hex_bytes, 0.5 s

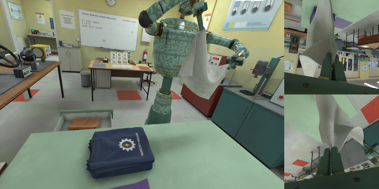R 330 -87 817, 44 89 -13, 27 0 96, 5. L 638 125 907, -68 50 -53, 56 -11 -82, 3. Base. Camera 1459, 5 41 91, 99 -13 0

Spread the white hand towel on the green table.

AA084A88571A63C51EEFF5A77B94E88DEBC495BF4D800800800
